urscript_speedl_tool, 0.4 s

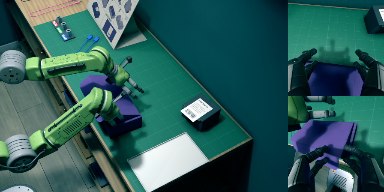R -125 1097 926, 6 85 53, 63 38 -68, 39, tips 18 -27 146, 18 28 147, -18 27 147, -18 -29 147. L -51 1124 1099, 47 84 27, 53 -2 -85, 100, tips 18 58 147, 18 -58 147, -18 -58 147, -18 58 147. Base. Camera 2033, 0 73 68, 100 0 0

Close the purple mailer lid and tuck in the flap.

speedl(in_tool([0.000, 0.000, 0.000, 0.00, 0.00, 0.00]), a=5) # right
rq_move(176) # right
set_thumb([0.000, 0.000, 0.000]) # right
set_index([0.000, 0.000, 0.000]) # right
set_middle([0.000, 0.000, 0.000]) # right
set_ring([0.000, 0.005, -0.001]) # right
speedl(in_tool([0.010, 0.028, 0.033, 0.07, -0.01, -0.01]), a=5) # left
rq_move(52) # left
set_thumb([0.000, 0.000, 0.000]) # left
set_index([0.000, 0.000, 0.000]) # left
set_middle([0.000, 0.000, 0.000]) # left
set_ring([0.000, 0.000, 0.000]) # left
set_base([0.000, 0.000, 0.000])
